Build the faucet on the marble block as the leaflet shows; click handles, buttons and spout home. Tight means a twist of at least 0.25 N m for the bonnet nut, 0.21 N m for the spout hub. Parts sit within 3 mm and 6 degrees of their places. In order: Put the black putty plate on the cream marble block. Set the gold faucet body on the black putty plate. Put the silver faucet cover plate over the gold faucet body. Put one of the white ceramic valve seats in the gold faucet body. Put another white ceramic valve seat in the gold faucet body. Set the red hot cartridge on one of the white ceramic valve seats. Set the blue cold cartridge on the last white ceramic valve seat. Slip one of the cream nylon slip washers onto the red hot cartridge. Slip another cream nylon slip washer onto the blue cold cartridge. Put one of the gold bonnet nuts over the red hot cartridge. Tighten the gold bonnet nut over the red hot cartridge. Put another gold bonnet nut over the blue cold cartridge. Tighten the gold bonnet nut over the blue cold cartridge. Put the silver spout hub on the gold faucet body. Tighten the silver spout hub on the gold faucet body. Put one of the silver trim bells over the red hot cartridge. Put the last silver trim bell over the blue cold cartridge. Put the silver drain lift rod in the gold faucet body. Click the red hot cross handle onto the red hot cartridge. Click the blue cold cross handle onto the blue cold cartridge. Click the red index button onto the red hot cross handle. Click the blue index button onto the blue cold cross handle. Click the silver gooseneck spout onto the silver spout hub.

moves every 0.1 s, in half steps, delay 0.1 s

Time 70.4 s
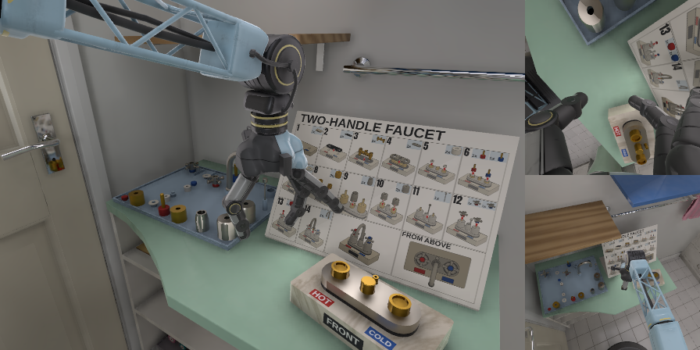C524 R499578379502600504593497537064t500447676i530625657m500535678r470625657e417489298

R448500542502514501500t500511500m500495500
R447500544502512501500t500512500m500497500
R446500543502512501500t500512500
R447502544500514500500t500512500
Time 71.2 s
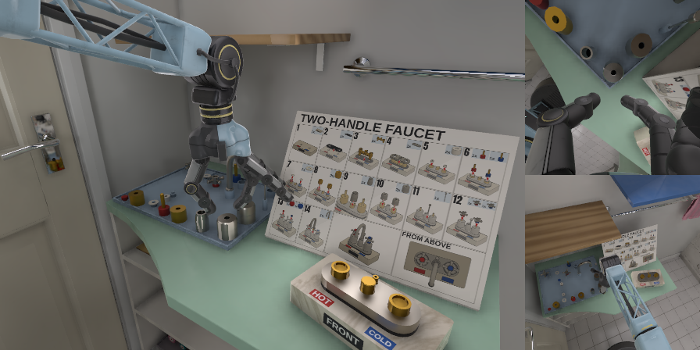C524 R478579397503600504598496518030t500467675i530624658m500521676r470623658e412489300

R449504544501514503500t500500501m500510503r500503498
R449504544502514501500t500501501
R449502544502512501500
R451504547502512501500
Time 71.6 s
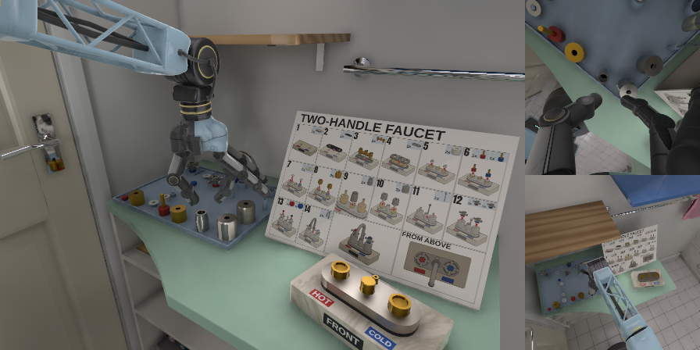C524 R465579408503600505600497506033t500470676i530625657m500526678r470625657e410490305

R451504547502514501500
R449504546502514501500
R451506545501512503500
R453508547499512502500
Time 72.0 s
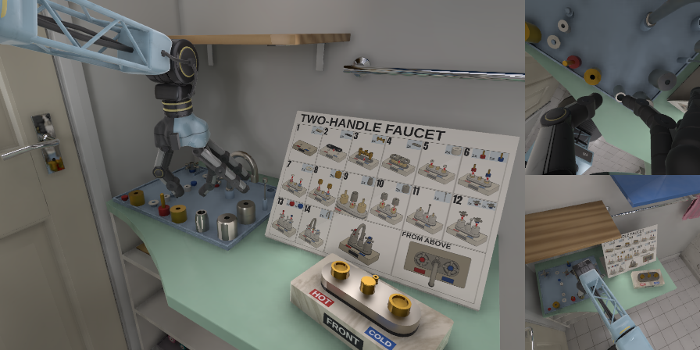C524 R454580418503600505600497496033t500471676i530625657m500527678r470625657e409491310

R454506550499514502500
R454508550500514500500
R458508551500512500500
R458508551499512502500
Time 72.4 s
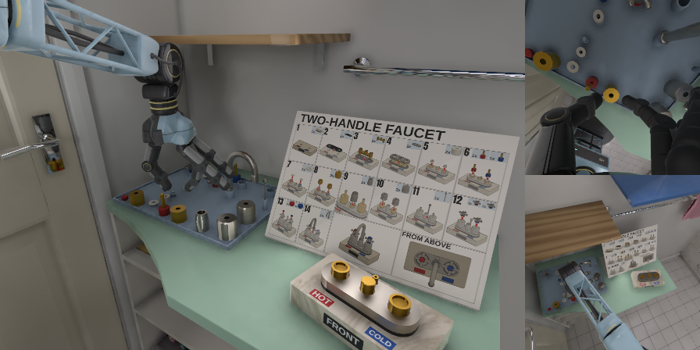C524 R445581428503600505599498487033t500471676i530625657m500527678r470625657e409493316

R462508551499512504500
R465508547499512502500
R471508543497510501500
R475506538497508501500
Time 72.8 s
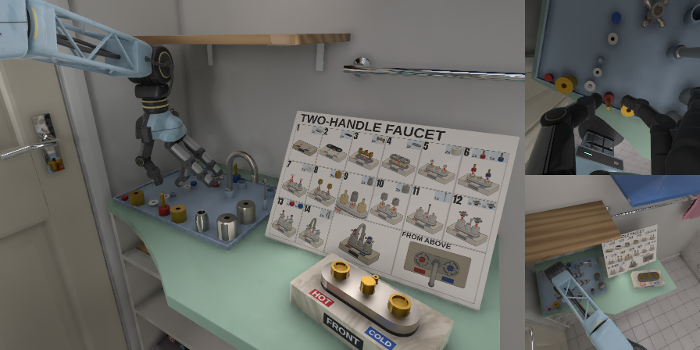C524 R437583438502600503597499478033t500471676i530625657m500527678r470625657e408497326

R481506532499506502500
R485504527499506502500
R489506522
R491508514500502500500
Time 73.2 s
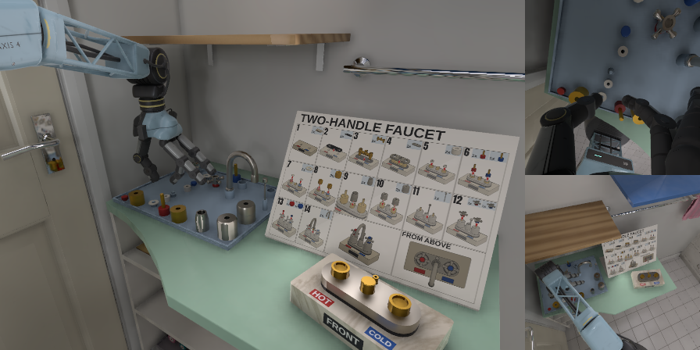C524 R432584446501600501596500472033t500471676i530625657m500527678r470625657e408502334

R496502505500502500500
R499500502
hold
hold
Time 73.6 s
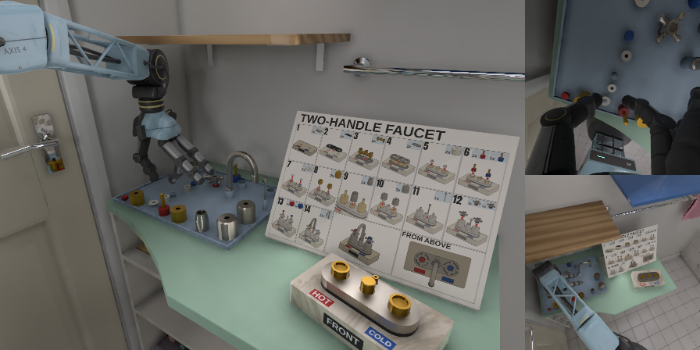C524 R431585448501600501596499471033t500471676i530625657m500527678r470625657e408502335

hold
R500512500
R499524502499500502500
R501530503
R502532501
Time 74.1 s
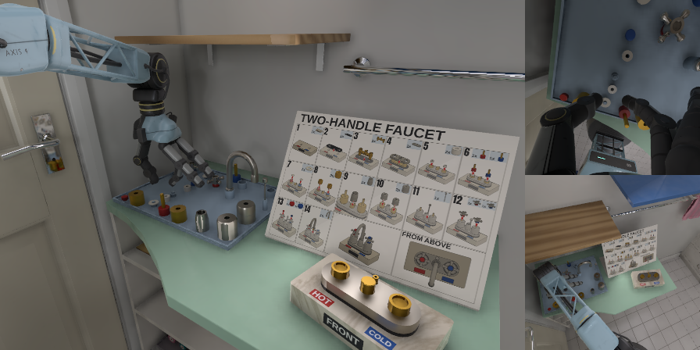C524 R431589448500600500596500471033t500471676i530625657m500527678r470625657e408503336

R501534498
R501538498
R500532500
R500524500
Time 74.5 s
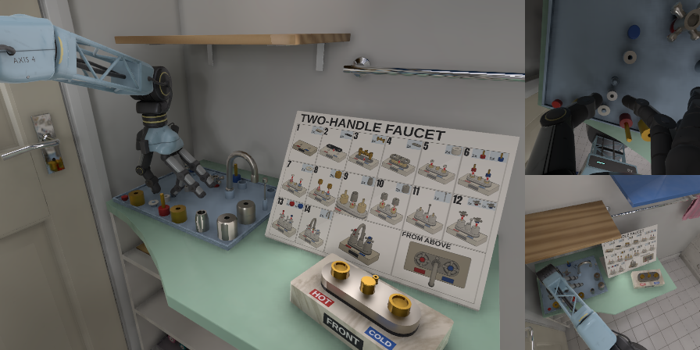C524 R431596448500600500596500471033t500471676i530625657m500527678r470625657e408504337

R500514500
R501508498
hold
hold
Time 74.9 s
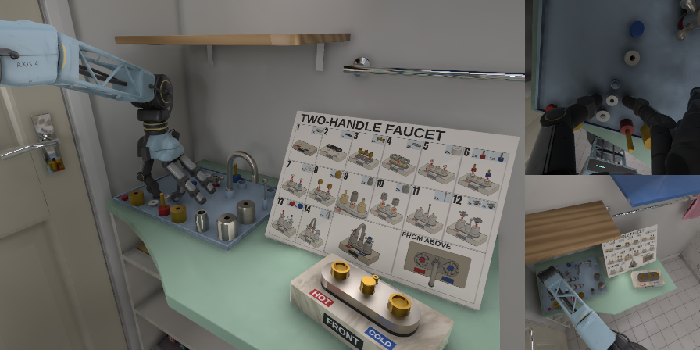C524 R431599448500600501596500471033t500471676i530625657m500527678r470625657e409504338

Rt500502500m500499500
Rt500505500m500496500
hold
Rt500506500m500496500
Rt500506499m500496500
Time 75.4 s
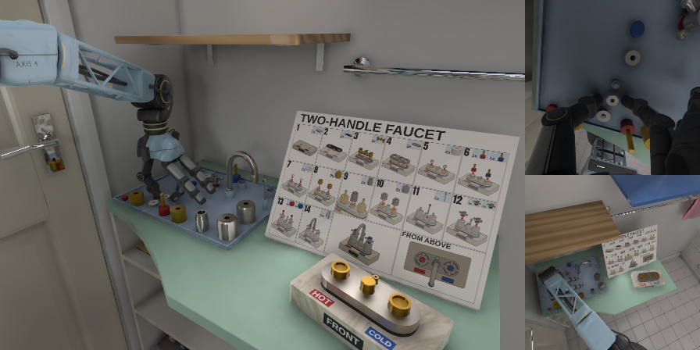C524 R431599448500600501596501471028t500473676i530625657m500524678r470625657e409504338

Rt500506499m500496500
Rt500506499m500496500
Rt500506500m500496500
Rm500495500
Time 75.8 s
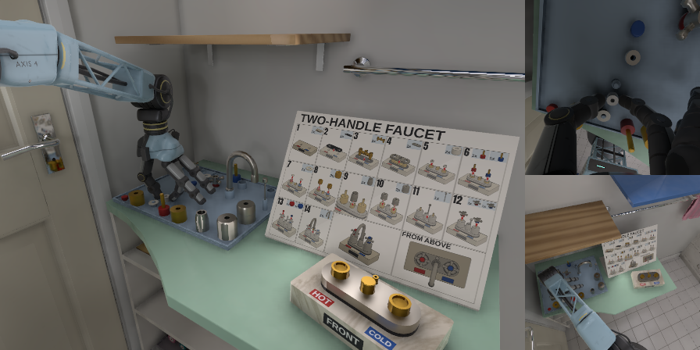C524 R431599448500600501596501471019t500477676i530625657m500519678r470625657e409504338

Rt500505500m500495500
Rt500503499i500499501m500497499
Rt500507497i500495504m500492496r500497503
Rt500510496i500493506m500487494r500493506
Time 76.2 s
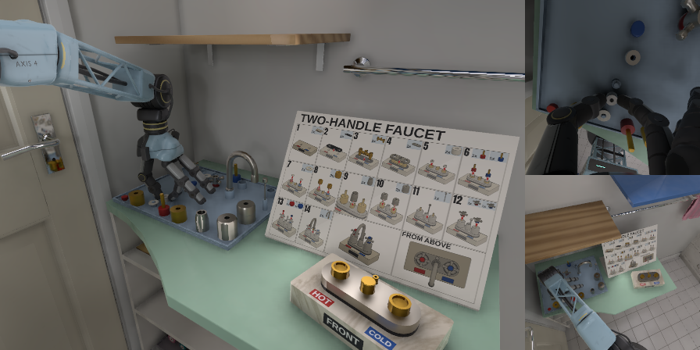C524 R431599448499600501596501471016t500478677i530624657m500517678r470625657e409504338

Rt500511496i500492506r500492507
Rt500511496i500492506m500487495r500492506
Ri500492506r500492506
Ri500492505r500492506
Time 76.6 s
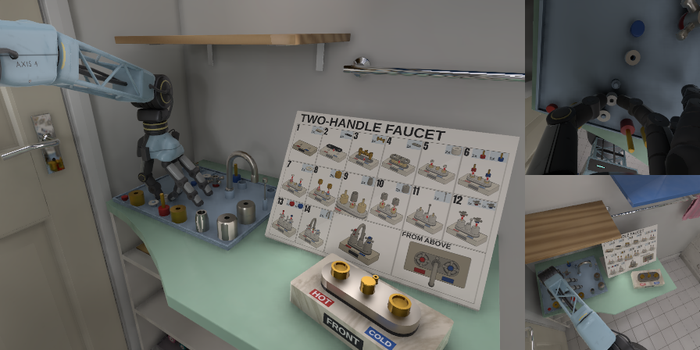C524 R431599448500600501596501471014t500479676i530614666m500516677r470614666e409504338

Ri500492505r500492505
Ri500492505r500493504
R502500501i500492505r500496502
R503486497i500492505r500494503
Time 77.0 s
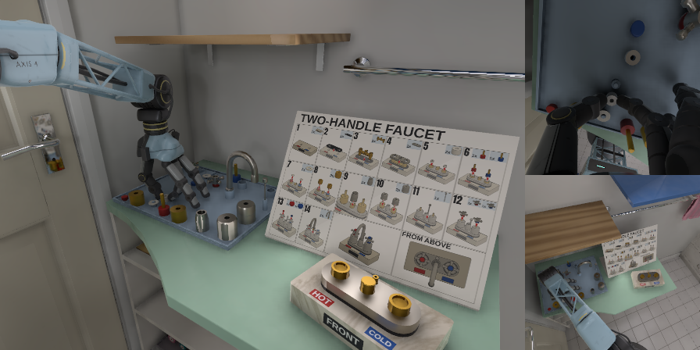C524 R431599448500600501596501471014t500479676i530604672m500516677r470605671e409504338

R506472494498498499500i500492504r500493504
R520462479500496500500
R534462467500494500500r500495502
R549460449500494500500i500498501
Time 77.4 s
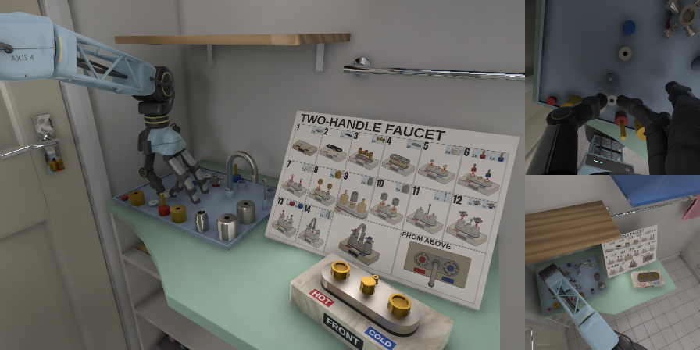C524 R434593445500600500596500473014t500479676i530596676m500517677r470599675e409503335

R558464439500492500500
R565466431500490500500r500498501
R568470428498490499500
R568476428498490499500
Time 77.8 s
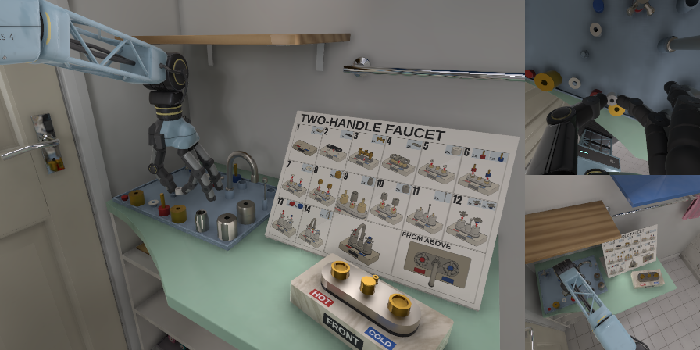C524 R447586431500600501598500480014t500479676i530595676m500517678r470596676e411497325

R570478429500490500500
R570480429500490500500
R572484429498490499500
R572486429498490499500
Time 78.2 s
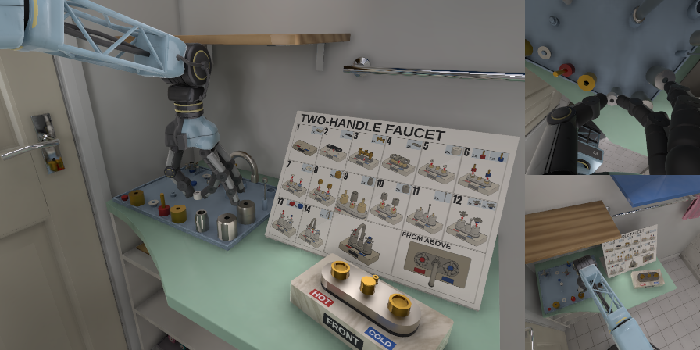C524 R464581414500600501599500488014t500479676i530595676m500517678r470595676e413493312

R574488430498490499500
R574490430498490499500
R576492430498490499500
R576490430501490498500
